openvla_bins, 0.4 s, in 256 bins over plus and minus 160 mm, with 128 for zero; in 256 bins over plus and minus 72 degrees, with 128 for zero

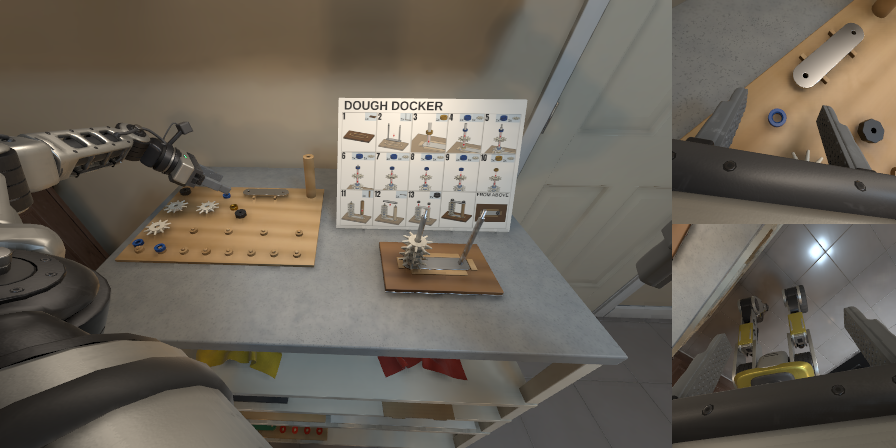R 260 49 136, 0 77 64, 82 37 -44, 110. L -314 -113 691, 59 29 76, 56 53 -63, 69. Base. Head 35 40. Camera 413, 0 -77 -64

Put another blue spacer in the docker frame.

128 128 128 128 128 128 255 128 133 133 128 128 127 71 128 128 128 128 128
